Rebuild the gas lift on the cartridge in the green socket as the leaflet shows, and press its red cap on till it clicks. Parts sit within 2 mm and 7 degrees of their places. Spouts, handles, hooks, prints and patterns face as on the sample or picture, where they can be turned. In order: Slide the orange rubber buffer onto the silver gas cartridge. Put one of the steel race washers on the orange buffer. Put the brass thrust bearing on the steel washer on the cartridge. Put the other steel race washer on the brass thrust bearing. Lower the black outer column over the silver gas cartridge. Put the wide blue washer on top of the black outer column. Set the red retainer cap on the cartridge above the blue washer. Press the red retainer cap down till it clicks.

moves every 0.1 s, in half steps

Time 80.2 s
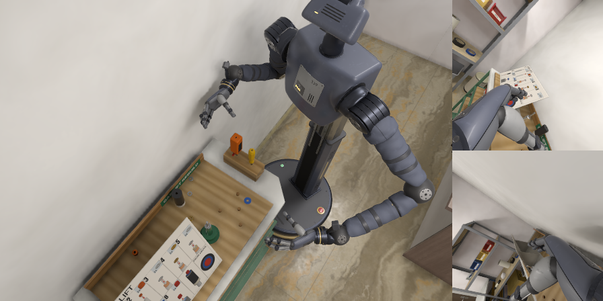C559 R488773448521508403404520480096t515488623i521606624m504606625r487607622l472604602e556806543 L541806351419505558558500581096t515512623i521394624m504394625r487393622l472396602e660777373

hold
E493500
E474501
E446502
E416503
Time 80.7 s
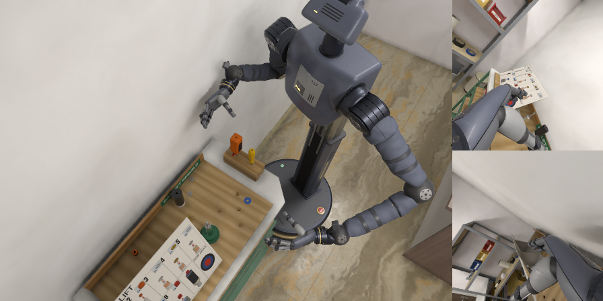C559 R488773448521508403404520480096t515488623i521606624m504606625r487607622l472604602e556806543 L541806351419505558558500581096t515512623i521394624m504394625r487393622l472396602e660777373

E387504
E364505
E348505
E339506
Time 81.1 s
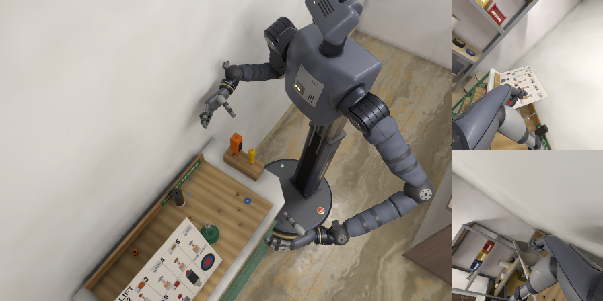C559 R488773448521508403404520480096t515488623i521606624m504606625r487607622l472604602e556806543 L541806351419505558558500581096t515512623i521394624m504394625r487393622l472396602e660777373

E338506
E346505
E361505
E384504
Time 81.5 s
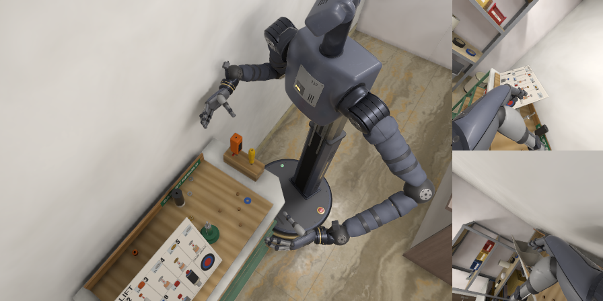C559 R488773448521508403404520480096t515488623i521606624m504606625r487607622l472604602e556806543 L541806351419505558558500581096t515512623i521394624m504394625r487393622l472396602e660777373

E412503
E445502
hold
hold
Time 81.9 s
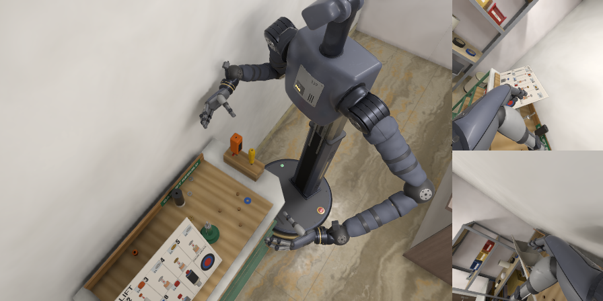C559 R488773448521508403404520480096t515488623i521606624m504606625r487607622l472604602e556806543 L541806351419505558558500581096t515512623i521394624m504394625r487393622l472396602e661777373

hold
hold
hold
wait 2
E507499
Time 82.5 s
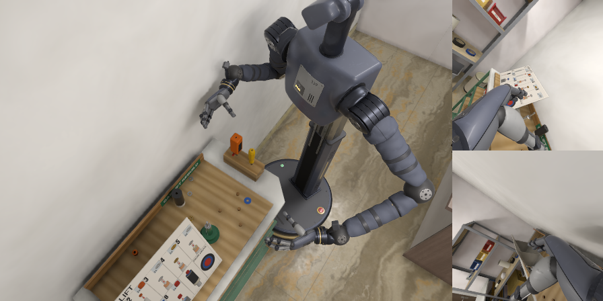C559 R488773448521508403404520480096t515488623i521606624m504606625r487607622l472604602e556806543 L541806351419505558558500581096t515512623i521394624m504394625r487393622l472396602e661777373

E523499
E547497
E574496
E600495
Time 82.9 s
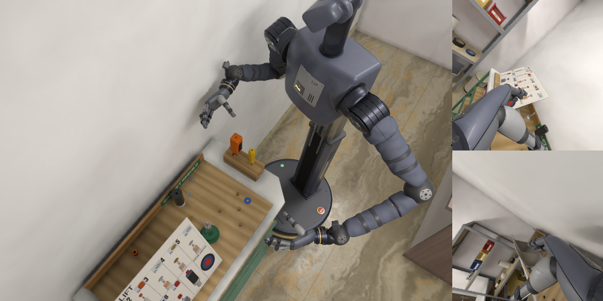C559 R488773448521508403404520480096t515488623i521606624m504606625r487607622l472604602e556806543 L541806351419505558558500581096t515512623i521394624m504394625r487393622l472396602e660777373

E623494
E643492
E658491
E669491
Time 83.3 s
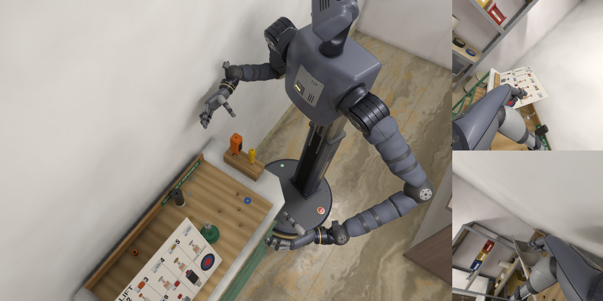C559 R488773448521508403404520480096t515488623i521606624m504606625r487607622l472604602e556806543 L541806351419505558558500581096t515512623i521394624m504394625r487393622l472396602e660777373

E674491
E675491
E669491
E659491
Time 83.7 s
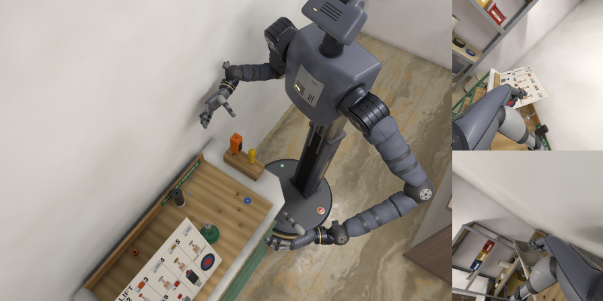C559 R488773448521508403404520480096t515488623i521606624m504606625r487607622l472604602e556806543 L541806351419505558558500581096t515512623i521394624m504394625r487393622l472396602e660777373

E644492
E625493
E601495
E575496
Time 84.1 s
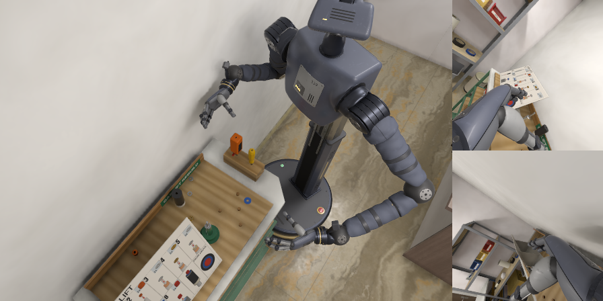C559 R488773448521508403404520480096t515488623i521606624m504606625r487607622l472604602e556806543 L541806351419505558558500581096t515512623i521394624m504394625r487393622l472396602e660777373

E546498
hold
hold
hold
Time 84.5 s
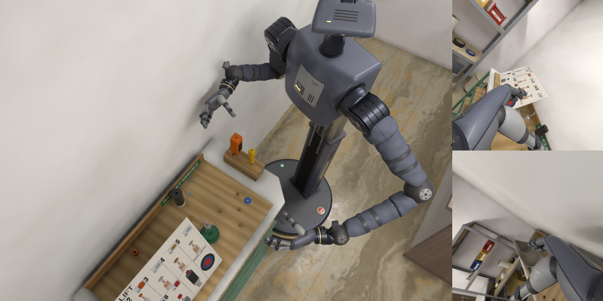C559 R488773448521508403404520480096t515488623i521606624m504606625r487607622l472604602e556806543 L541806351419505558558500581096t515512623i521394624m504394625r487393622l472396602e660777373

hold
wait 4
Li501500500r500513502l500503502
Li502500500m501500500r501546492l502524507
Li502500500m502500500r502561468l506556494
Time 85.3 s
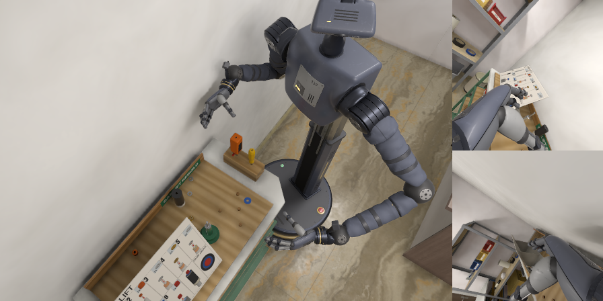C559 R488773448521508403404520480096t515488623i521606624m504606625r487607622l472604602e556806543 L541806351419505558558500581096t515512623i523395624m505394625r488427619l473413609e660777373

Lr502548450l507560465
Lr502520459l504536454
Ll501508468
Ll500499486
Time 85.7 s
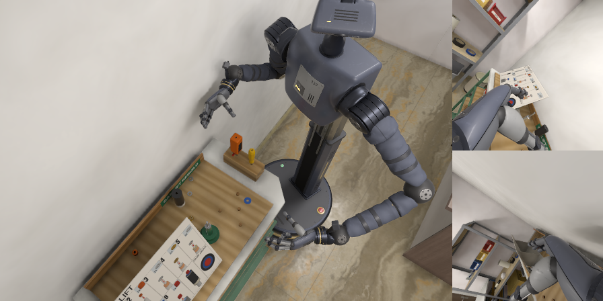C559 R488773448521508403404520480096t515488623i521606624m504606625r487607622l472604602e556806543 L541806351419505558558500581096t515512623i523394624m506394625r490460571l478461564e661777373

Lt500499501i500503501m500502500r500499494
R504500501 L494488503t500490501i500513501m500510500
R508502501498498500500 L487474505t500488501i500514501m500512500
R514502501494496501500 L466464512498500498500t500485501i501511500m500512500
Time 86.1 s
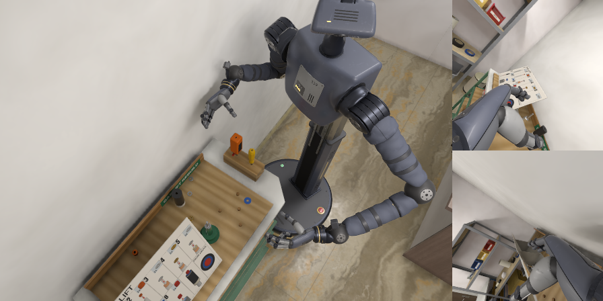C559 R489773448522507403404519479096t515488623i521606624m504606625r487607622l472604602e557806543 L538802351419505558558500581080t515502624i523408626m506404625r490460566l478461560e661776373

R523504502491494504500 L439460523497500494500t500487500i501510500m500512500
R533506502489490504500 L419464533494500489500t500487500i500511500m501512500
R539508503487488505500 L409470537489500484500t500487500i500511500m501512500
R542508505487488505500 L409476537484500481500t500488500i500511500m500512500
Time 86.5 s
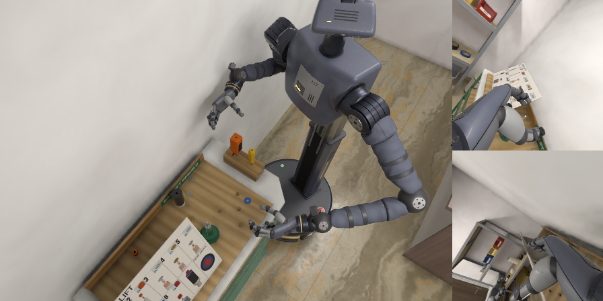C559 R497774448529499404405514471096t515488623i521606624m504606625r487607622l472604602e562802550 L521795359420516558558500581050t515485624i524421626m507420625r490460566l478461560e652775364

R543508504487488505500 L414482532483500477500t500499500i500501500m500501500l500500499
R547508503485488505500 L418484529481500475500t501486498i499508499m500507499r500500498l501499498e418460432
R549508503483488505500 L420486529481500473500t500497500i500503500m500505500r500501500l501500500e412466443
R554510504483486507500 L421488533480500471500m500505500r500500501e404474455
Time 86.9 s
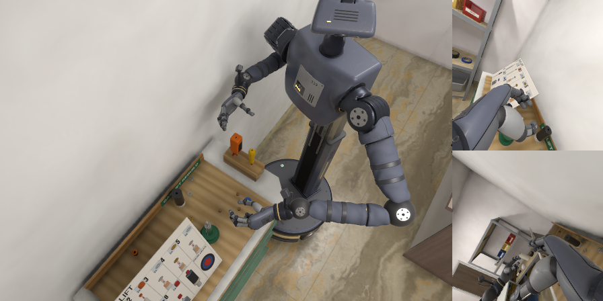C559 R508776449538489408408506461096t515488623i521606624m504606625r487607622l472604602e566796558 L503793365425538554559500581034t516477624i523428625m506427625r490460565l479461559e635768350

R556510504483486507500 L421488533478500469500t500490498i500507499m500506499r500500499l500500499
R556510504481484508500 L418488531478500469500t500501500i500500499m499500500r500500501l500499500
R553508502481484508500 L418488531478500469500i500499500m500499500
R549506503483486507500e534494486 L417490534478500469500r500500501l500500501
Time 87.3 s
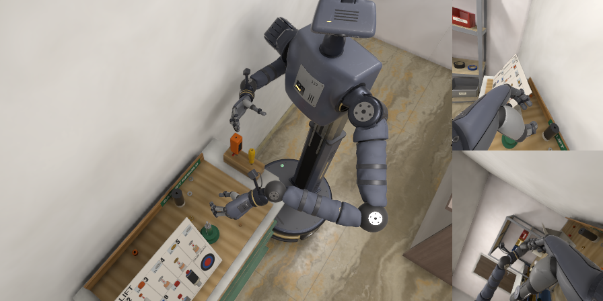C559 R520777450549480415413495451096t515488623i521606624m504606625r487607622l472604602e577795555 L485791372437562546559500581034t515477624i524428625m506428625r490460566l479460559e611766345

R547506503485488505500e517490503 L415490534478500471500
R541506503487488505500e504492509 L409490537478500471500
R533506504489490504500e499494508 L406492540478500471500
R527504503491492504500e502496502 L402494541481500475500
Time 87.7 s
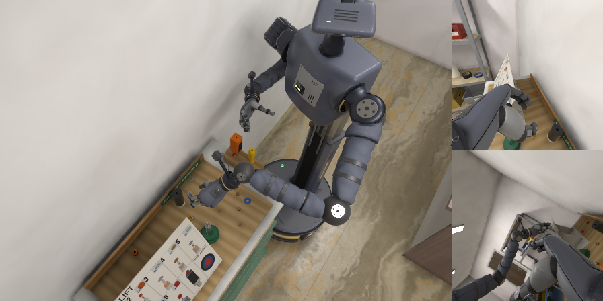C559 R528778451555474421417488446096t515488623i521606624m504606625r487607622l472604602e580793556 L469791379450579537559500581035t515478624i524428625m506428625r490460566l479461560e582762350

R518504501494494503500 L401498539484500479500
R510502500496496503500 L405500538487500482500
L413508534492500489500e406474564
R502500500500500500500 L428514528495498495500e429476556
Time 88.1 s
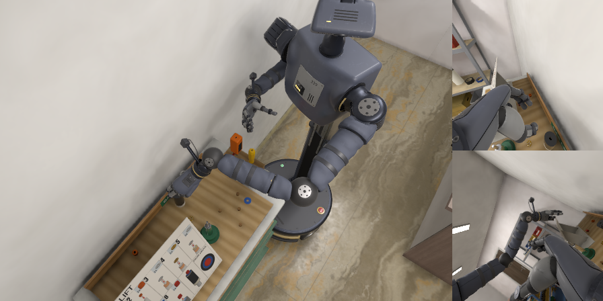C559 R531779451558472423418485444096t515488623i521606624m504606625r487607622l472604602e581793555 L446792387462588529560499580035t515478624i524428625m506428625r490460566l479461560e557756363

L454520517e458490538
L477522508
hold
hold
